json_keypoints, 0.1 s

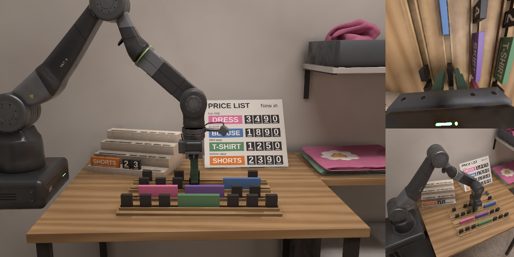R 601 -84 851, 0 0 -100, -6 -100 0, 24. Base. Camera 572 -1167 1225, 2 98 -20, 100 -3 -1
{"arm": {"points": [600.9, -84.2, 971.0, 602.5, -61.9, 851.1, 600.0, -105.5, 850.9]}, "base": [0.0, 0.0, 0.000]}

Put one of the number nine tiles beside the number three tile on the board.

{"arm": {"points": [600.9, -83.4, 962.1, 601.6, -73.9, 842.1, 600.5, -93.9, 842.2]}, "base": [-0.1, 0.1, 0.000]}
